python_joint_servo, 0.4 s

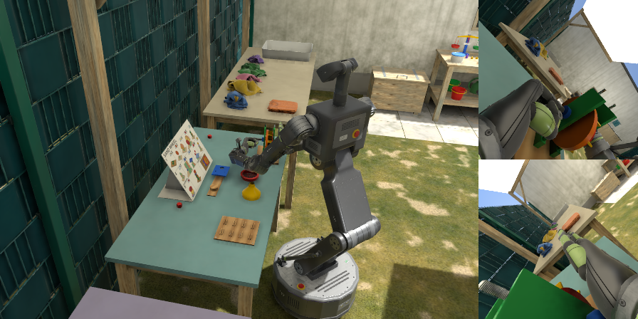R joints 35 10 -76 76 126 81 11, 583 -35 129, 94 35 -1, 35 -94 0, 30, tips 56 104 74, 26 143 97, 4 153 102, -18 145 97, -40 123 85. L joints 30 20 -30 51 -43 61 156, 533 75 111, -24 -97 4, -97 24 -6, 0, tips 21 -44 80, 17 -48 124, 6 -44 74, -10 -40 66, -23 -39 60. Torso joints 464. Base. Camera -1195 1392 1282, 71 -48 -52, -55 -84 2
right.servo_j([0.618, 0.179, -1.322, 1.330, 2.196, 1.408, 0.191])
right.gripper.move(0.030)
right.move_thumb(0.056, 0.104, 0.074)
right.move_index(0.026, 0.143, 0.097)
right.move_middle(0.004, 0.153, 0.102)
right.move_ring(-0.018, 0.145, 0.097)
right.move_little(-0.040, 0.123, 0.085)
left.servo_j([0.517, 0.352, -0.527, 0.888, -0.754, 1.064, 2.725])
left.gripper.move(0.000)
left.move_thumb(0.021, -0.044, 0.080)
left.move_index(0.017, -0.048, 0.124)
left.move_middle(0.006, -0.044, 0.074)
left.move_ring(-0.010, -0.040, 0.066)
left.move_little(-0.023, -0.039, 0.060)
torso.move(0.464)
base.move(0.000, 0.000, 0.000)

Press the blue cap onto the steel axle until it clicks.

right.servo_j([0.621, 0.168, -1.317, 1.320, 2.197, 1.413, 0.187])
right.move_thumb(0.056, 0.103, 0.075)
right.move_index(0.027, 0.143, 0.097)
right.move_ring(-0.018, 0.144, 0.098)
left.servo_j([0.498, 0.336, -0.488, 0.905, -0.801, 1.064, 2.743])
left.move_index(0.017, -0.048, 0.125)
left.move_middle(0.006, -0.043, 0.074)
left.move_ring(-0.010, -0.041, 0.067)
left.move_little(-0.022, -0.039, 0.060)
